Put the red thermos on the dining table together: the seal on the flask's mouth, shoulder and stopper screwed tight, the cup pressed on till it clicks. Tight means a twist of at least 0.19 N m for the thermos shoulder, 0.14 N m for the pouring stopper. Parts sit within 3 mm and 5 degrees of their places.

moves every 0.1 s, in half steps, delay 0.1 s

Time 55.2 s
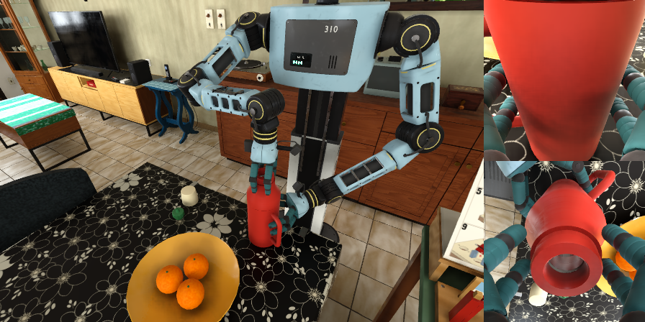C535 R511608379500600500473500404066t519459630i519541631m481541631r481459631e462559437 L514645380406518472472500596089t519552631i519447632m481447632r481552632e627591406

R500500503
Rt499507500i500494500m500494500r500507500
Rt499513500i500488500m500487500r500513500
Rt500505500i500496500m500496500r500504500
Rt500508500i500487499m500487499r500512499
Rt500516496i500474493m500473493r500526493
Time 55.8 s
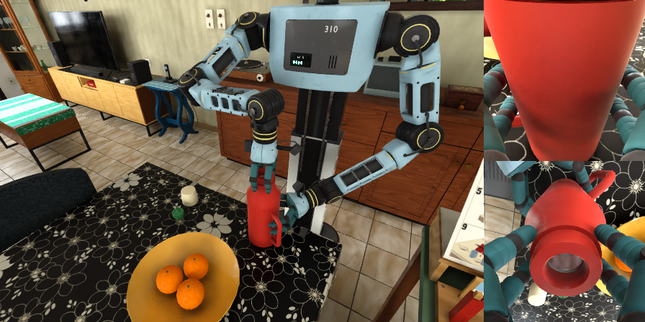C535 R511608379500600500473500404051t518468631i519534631m481535631r481467631e462559437 L514645380406518472472500596089t519552631i519447632m481447632r481552632e627591406

Rt500526492i500460484m500459484r500540484
R501498502500506500500i500461484
R501498502500538500500t500521494i500466487m500465487r500533487
R501498502500576500500t499518495i500469490m500469490r500530490
R501498502500608500500t499516496i500472491m500472491r500527491
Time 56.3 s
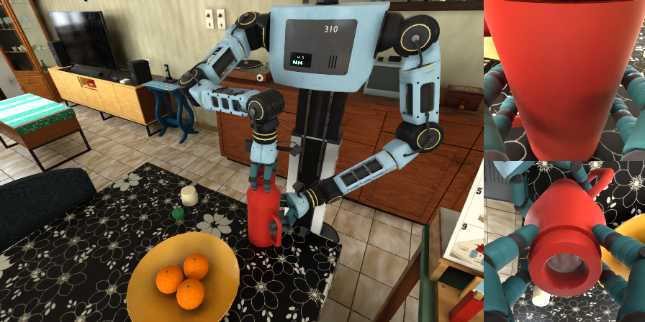C535 R511608379499600500469500405044t519471630i519531631m481532631r481470631e462559437 L514645380406518472472500596089t519552631i519447632m481447632r481552632e627591406

R501498502500622500500t499515496i500474492m500473492r500525492e511522507
R503498503500628500500t499514497i500475493m500474493r500524493
R503498503500628500500m500475493
R501498504500620500500t500514497i500476493r500523493
R500500503500608500500
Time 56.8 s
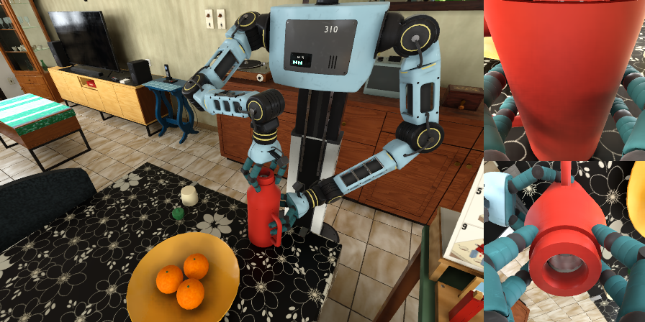C535 R511608379500600500408500460045t519470630i519531631m481532631r481470631e464563438 L514645380406518472472500596089t519552631i519447632m481447632r481552632e627591406

R500500503500586500500
R501498502500566500500
R503498503500542500500
hold
hold
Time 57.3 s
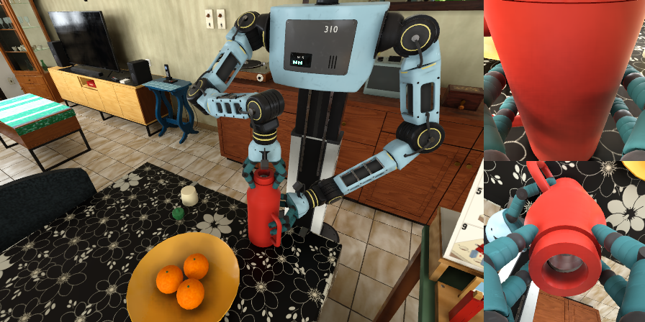C535 R511608379500600500400500508045t519470630i519531631m481532631r481470631e467568440 L514645380405518473472500596089t519552631i519447632m481447632r481552632e627591405

R500498503
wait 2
Rt500507499i500488498m500488498r500512498
Rt500501500i500501500m500501500r500501500
Rt500498500i500502500m500502500r500498500
Rt500496500i500504500m500504500r500496500
Rt500491500i500508500m500508500r500490500
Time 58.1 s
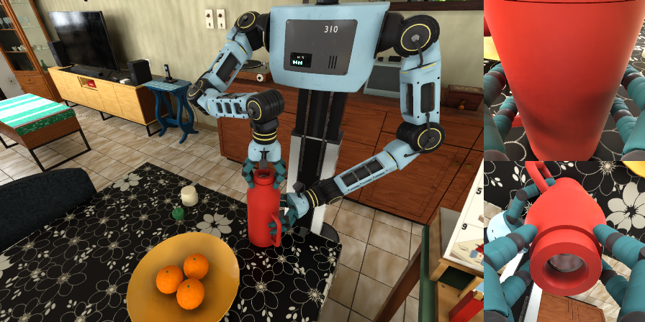C535 R511608379500600500401500510049t519469630i519533631m481534631r481468631e467568440 L514645380405518473473500596089t519552631i519447632m481447632r481552632e627591405

Rt500490500i500509500m500507500r500489500
Rt499494500i500506500m500504500r500494500
Ri500502500
hold
hold
R501480502498492501500e490480490
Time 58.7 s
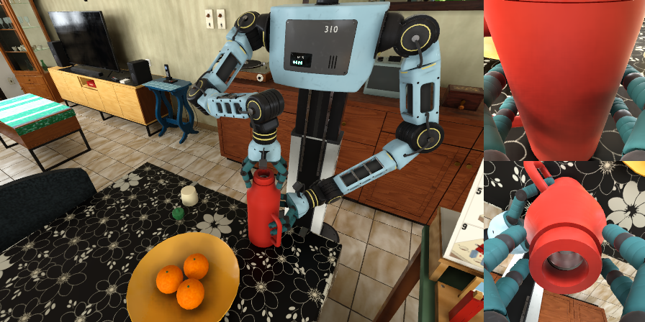C535 R511608379500600500401500511067t518459631i519542631m481541631r481459631e467568440 L514645380406518472472500596089t519552631i519447632m481447632r481552632e627591406

R501448502498480501500e475452479
R480424501500462500500e452420480
R440414500500444500500e432398493
R399424500502428499500e423402519
R364444500502416499500
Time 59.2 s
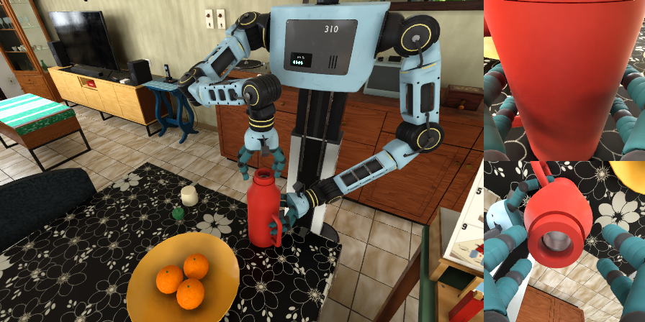C535 R507597378499600500400499491067t518459630i519542631m481541631r481459631e462559438 L514645380406518472472500596089t519552631i519447632m481447632r481552632e627591406

R346466504502406499500
R337484509500400500500
R334500514500394500500
R336512520498388501500
R339528528498386501500
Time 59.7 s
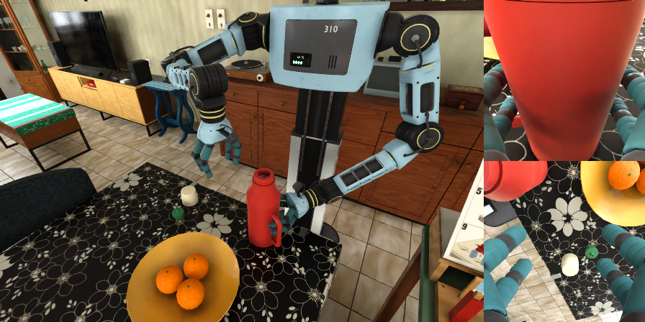C535 R480592379500600500421500439067t518459631i519542631m481541631r481459631e448547448 L514645380406518472472500596089t519552631i519447632m481447632r481552632e627591406

R344544534498382501500
R355562544500382503500
R366580550500384503500
R383598556500386503500
R400616561501390502500
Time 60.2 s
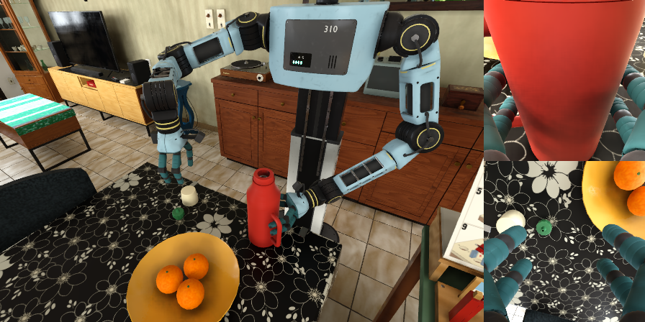C535 R448603386501600500493500400067t518459630i519542631m481541631r481459631e443545461 L514645380406518472472500596089t519552631i519447632m481447632r481552632e627591405

R421630562500396500500
R440640562498402501500
R459646557498412501500
R474646550498422501500
R485636538498436501500
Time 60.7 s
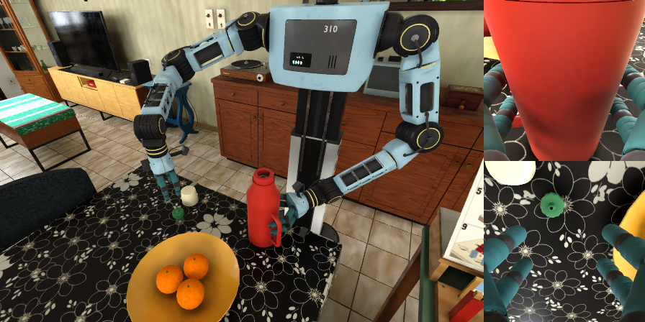C535 R434629396501600500555499417067t518459630i519542631m481541631r481459631e443550469 L514645380406518472472500596089t519552631i519447632m481447632r481552632e627591405

R496616527498452501500
R500586516498468501500
R505552509500482503500
hold
hold
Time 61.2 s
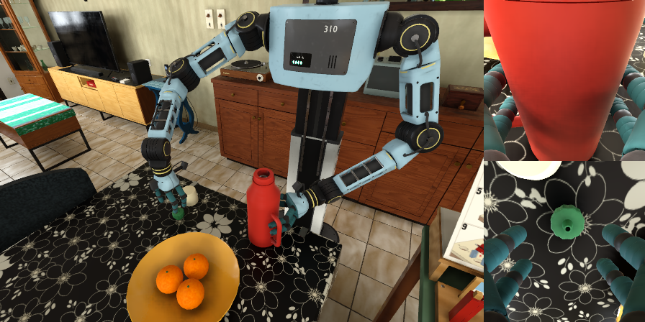C535 R432648401501600500576500435067t518459630i519542631m481541631r481459631e446557468 L513645380406518472472500596089t519552631i519447632m481447632r481552632e627591406

hold
R503498500
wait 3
R503496500
hold
hold
R503498500
hold
hold
R508526504
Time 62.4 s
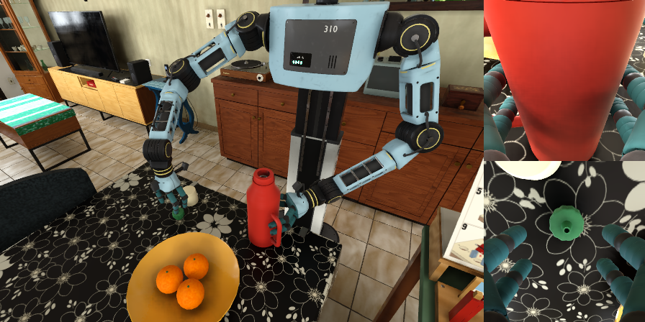C535 R432648401500600500576500435067t518459630i519542631m481541631r481459631e446558467 L513645380406518472472500596089t519552631i519447632m481447632r481552632e627591406

R515552506e515518483
R516572507
R512570506
R507550505
hold
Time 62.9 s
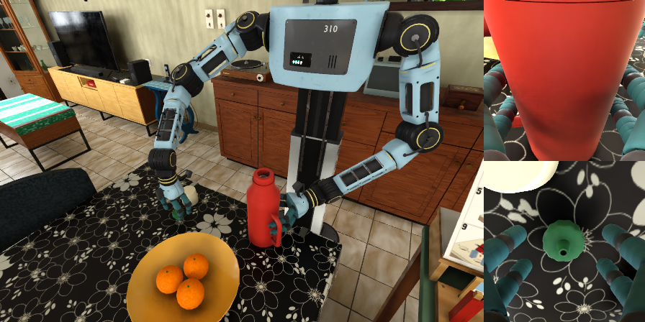C535 R434658401500600500576500435067t518459630i519542631m481541631r481459631e449561464 L513645380406518472472500596089t519552631i519447632m481447632r481552632e627591406

R504512502
hold
hold
hold
Rt500507500i500494500m500494500r500506500
Rt500513500i500488500m500488500r500512500
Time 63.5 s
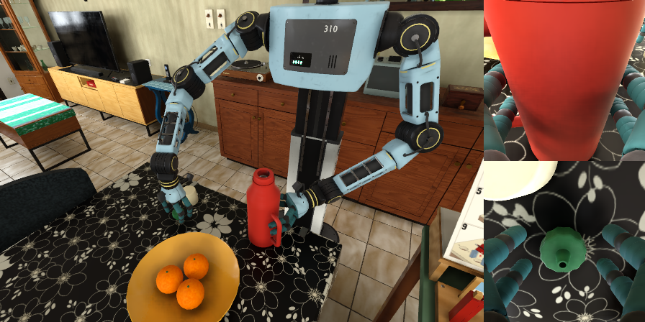C535 R434661401500600500576500435067t518459630i519542631m481541631r481459631e450563463 L513645380406518472472500596089t519552631i519447632m481447632r481552632e627591406

Rt500513500i500488500m500488500r500512500
Rt500512500i500488500m500488500r500512500
Rt500511500i500488500m500488500r500512500
Rt500509500i500488500m500489500r500512500
Rt500506499i500490498m500490498r500511498
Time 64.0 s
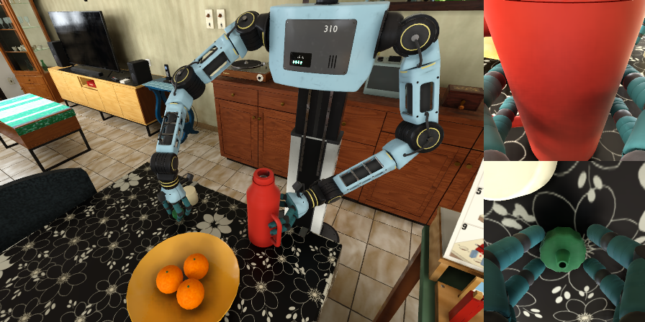C535 R434661401500600500576500435033t518477631i519526631m481525631r481474631e450563463 L513645380406518472472500596089t519552631i519447632m481447632r481552632e627591406

Rt500515494i500477490m500476490r500523490
Rt500523489i500466481m500463480r500535480
R501496502t500521490i500469483m500466481r500533482
R501490502500498500500t500514495i500478491m500473488r500525489
R501464502500494500500t500511496i500481492m500477490r500522491
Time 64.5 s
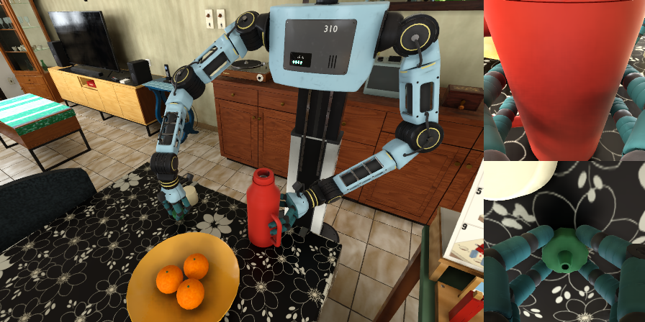C535 R434661401500600500576500435019t519483629i519518629m481520630r481481630e450563463 L513645380406518472472500596089t519552631i519447632m481447632r481552632e627591406

R503430500500486500500
R509390498500470500500t499511496
R516362497500454500500t499513495i500478490m500474488r500525488
R526344494500436500500t499516494i500475488m500471486r500528486
R535340492500422497500t499518493i500472486m500468483r500531484
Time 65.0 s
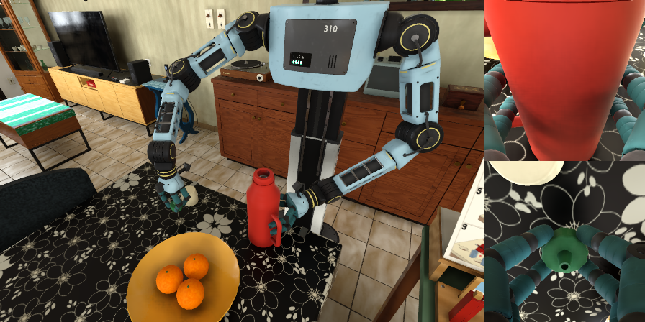C535 R435647401500600500584500445019t519483629i519518630m481520630r481480630e446557469 L513645380406518472472500596089t519552631i519447632m481447632r481552632e627591405

R547340488502410499500
R560344485502400499500t499517493e479440509
R575350478502392499500t499516493i500473487m500470485r500530485e485450494
R589358474502388499500e491460479
R605372471502384499500i500474488r500529486e497470464
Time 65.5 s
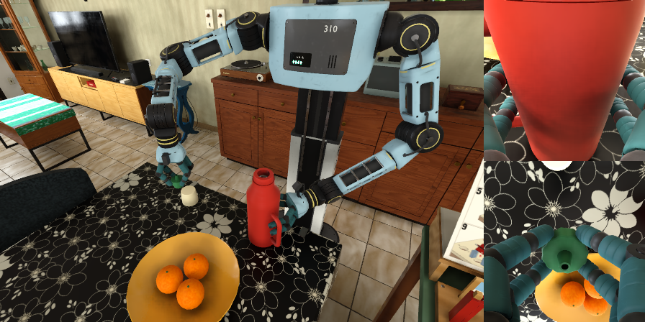C535 R442620399499600499600500493018t519483629i519518630m481520630r481481630e441545474 L513645380406518472472500596089t519552631i519447632m481447632r481552632e627591405

R617384466502384499500e501476448
R632400462502382499500
R640414460502384499500t499515494i501475488m501471485r501528486
R648428457502386499500
R652442456500392500500
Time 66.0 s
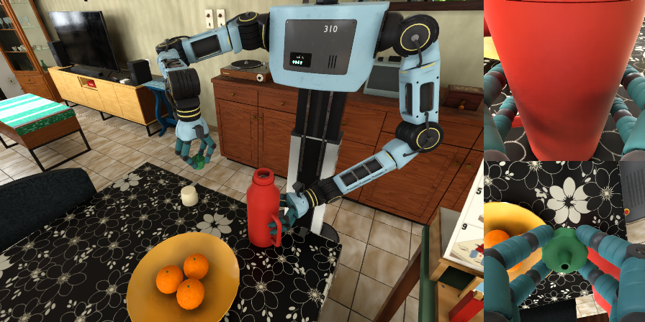C535 R466596392500600500572500569019t519483629i519518630m481520630r481481630e441540465 L513645380406518472472500596089t519552631i519447632m481447632r481552632e627591406

R657454455500400500500
R660468455500408500500
R655482456500420500500e563496387
R643496461500434500500
R614512469499452498500
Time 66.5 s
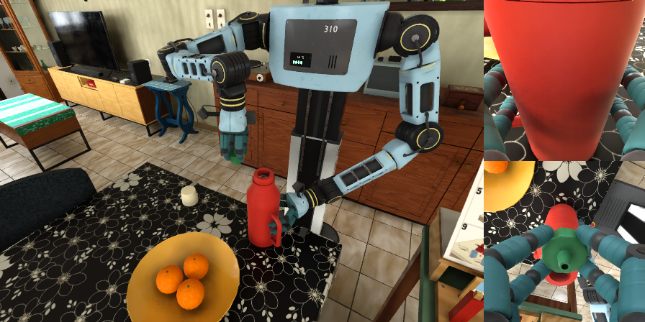C535 R495588383499600500514500599019t519483629i519518630m481520630r481481630e449540443 L513645380406518472472500596089t519552631i519447632m481447632r481552632e627591406

R580526478499468498500
R545524489499482498500
hold
Rt499513495i501479491m501474488r501525488
Rt499509497i501484494m501479491r501520492
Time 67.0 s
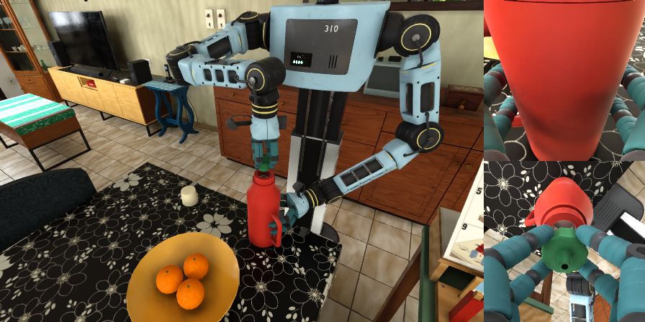C535 R510591378499600501491499600019t519483629i519518630m481520630r481481630e457541433 L514645380406518472472500596089t519552631i519447632m481447632r481552632e627591406

Ri501484494m501479491r501520492
Ri501484494m501479491r501520492
Ri501484494m501479491r501520492
Ri501484494m501479491r501520492
R500500503i501484494m501479491r501520492
Ri501484494m501479491r501520492
Ri502484494m501479491r501520492
R501500504i502484494m502479491r502520492
Ri502484494m502479491r502520492
Ri502484494m502479491r502520492
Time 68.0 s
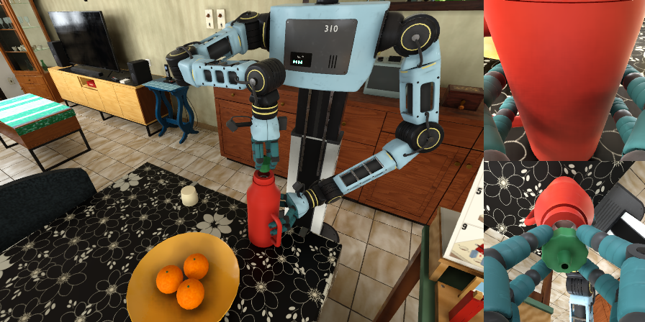C535 R510591378500600500491500600020t519483630i519518630m481520630r481480630e457541433 L514645380406518472472500596089t519552631i519447632m481447632r481552632e627591406

Ri502484494m502479491r502520492
Ri502484494m502479491r502520492
R500502500500484497500i502484494m502479491r502520492
R498506501499456496500i502484494m502479491r502520492
R497512500498434494500i502484494m502479491r502520492
R497518500498422494500t499510496i502483493m502477490r502522491
R497522500498434494500t499513495i502480491m502474488r502524488
